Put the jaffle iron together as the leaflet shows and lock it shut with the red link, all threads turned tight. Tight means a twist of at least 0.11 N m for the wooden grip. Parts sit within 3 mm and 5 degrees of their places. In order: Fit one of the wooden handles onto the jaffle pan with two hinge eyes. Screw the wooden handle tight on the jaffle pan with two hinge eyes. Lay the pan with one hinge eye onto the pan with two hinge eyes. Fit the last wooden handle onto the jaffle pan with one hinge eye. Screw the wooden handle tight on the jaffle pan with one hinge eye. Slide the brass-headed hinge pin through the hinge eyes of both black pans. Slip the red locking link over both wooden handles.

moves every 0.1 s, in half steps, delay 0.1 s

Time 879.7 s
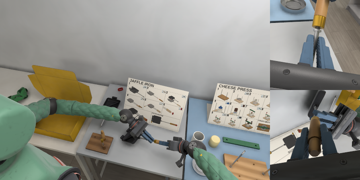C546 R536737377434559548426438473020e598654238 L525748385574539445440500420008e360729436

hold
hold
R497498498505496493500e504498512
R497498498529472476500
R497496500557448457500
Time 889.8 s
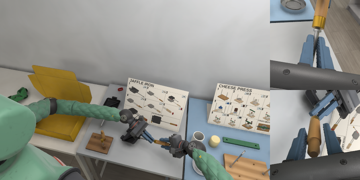C546 R536737377435559548472423557030e596660235 L525748385574540445441500420008e360729436

hold
hold
hold
R496496499500500500470
hold
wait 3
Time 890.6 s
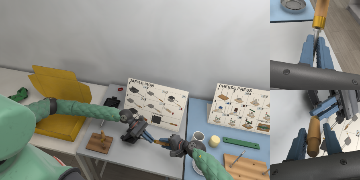C546 R536737377435559548464421549022e596661235 L525748385574539446441500420008e360729436

hold
hold
hold
R497498498483514510500e504500512
R497498498454540531500
R498496499434558546500
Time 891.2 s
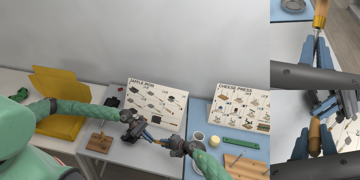C546 R536737377435558548469421553020e596660235 L525748385574539445441500420008e360729436

R497496500427564552500
R498498499425566552500
R497498498425568552500
R498496499425568552500
R497496500427566552500e504496515
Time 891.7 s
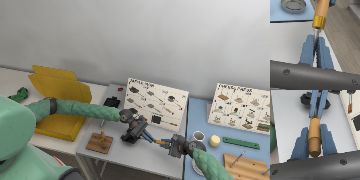C546 R536737377435558548539472588020e596659235 L525748385574540446441500420008e360729436

R497496500427566552500
R497496500425568555500
R497496500426566553500
R497496500427566552500
R497496500427568552500
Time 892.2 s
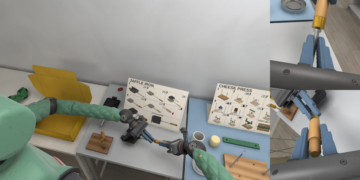C546 R536737377434558547575557535020e597658236 L525748385574539446441500419008e360729436

R498498499427568552500
R498498499426568551500
R499496502426566551500e505494513
R499496502425568552500
R499498502425568552500
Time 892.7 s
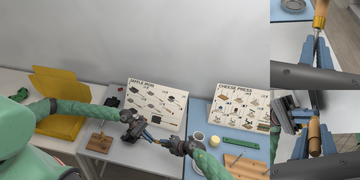C546 R535737377434558548541581458020e597657237 L525748385574539446441500419008e360729436

R498498499425568552500
R498498499426566551500
R498498499426566551500
R498498499426566551500
R498496499425568552500
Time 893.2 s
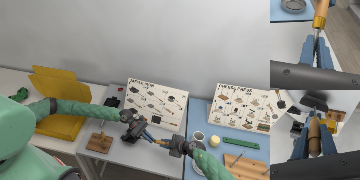C546 R536737377434558548467536413020e597655237 L525748385574540446441500419008e360729436

R497496500427566552500e506490516
R497496500425568555500
R497496500423568554500
R498498499432562548500
R498498499462536527500
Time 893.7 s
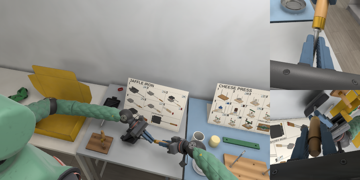C546 R536737377434559547425449458020e598653238 L525748385574539446441500419008e360729436

R498498499486514510500
hold
hold
R497496500500502497510
hold
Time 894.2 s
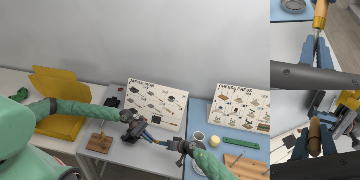C546 R536737377434559547426439473020e598653239 L525748385574539446441500420008e360729436

hold
hold
R498496499510492492500
R497496498538466473500
R497498498564444454500
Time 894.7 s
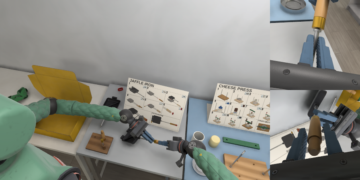C546 R536737377435559548424448460030e598653238 L525748385574540445441500420008e360729436

R497498498575434445500
R498498499573434444500
R496496499573434444500
R496496499575432445500
R497496498574434447500
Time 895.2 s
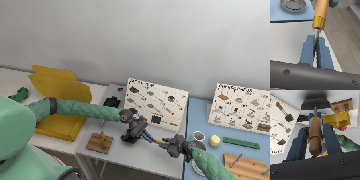C546 R536737377435559548459527413030e597655237 L525748385574540445441500420008e360729436

R498498499574434447500e503502509
R497498498574434447500
R497496500572434445500
R496498499572434445500
R496496499574434447500
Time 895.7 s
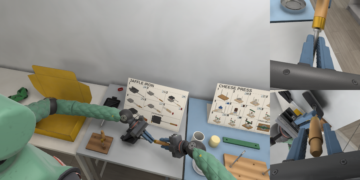C546 R536737377435559548533579448030e597656237 L525748385574540445441500420008e360729436

R497496498575432445500
R498496499574434447500
R497498500574434447500
R497498500575434445500
R497496498575434445500
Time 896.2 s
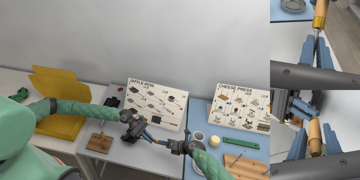C546 R536737377435559548576556533030e597658236 L525748385574540445441500420008e360729436

R497496498574434447500
R497498498574434447500e502506511
R497498500574434447500
R497496500572434445500
R496496499572434445500
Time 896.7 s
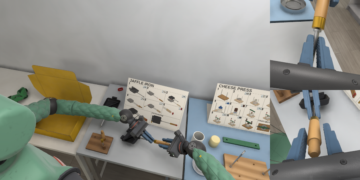C546 R536737377435558548552488585030e597658236 L525748385574540445441500420008e360729436

R497496498574432447500
R497498498574434447500
R498498499575434445500
R497498498571436447500
R497496500547456464500
